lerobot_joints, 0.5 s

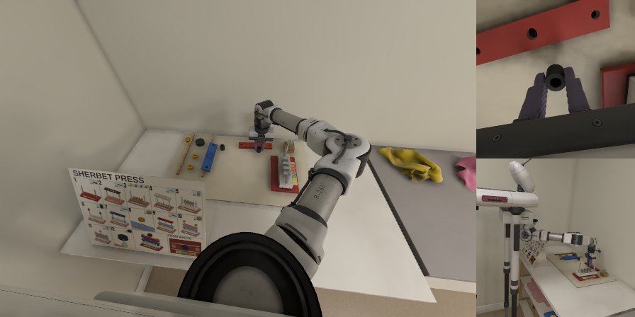R joints 41 93 -105 79 -84 76 35, 835 -25 854, 0 0 -100, 3 -100 0, 23. Torso joints 675. Base. Head 7 50. Camera 247 9 1462, 64 8 -77, 12 -99 0
{"j1.pos": 40.8, "j2.pos": 92.6, "j3.pos": -104.9, "j4.pos": 79.1, "j5.pos": -84.5, "j6.pos": 75.7, "j7.pos": 35.4, "grip.pos": 21, "t1.pos": 675.0, "forward.pos": 0.0, "left.pos": 0.0, "turn_left.pos": 0.0, "pan.pos": 7.0, "tilt.pos": 49.9}

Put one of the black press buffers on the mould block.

{"j1.pos": 53.9, "j2.pos": 100.0, "j3.pos": -98.7, "j4.pos": 95.1, "j5.pos": -80.7, "j6.pos": 80.5, "j7.pos": 37.9, "grip.pos": 0, "t1.pos": 674.7, "forward.pos": -0.2, "left.pos": 0.1, "turn_left.pos": 0.0, "pan.pos": 7.0, "tilt.pos": 49.9}
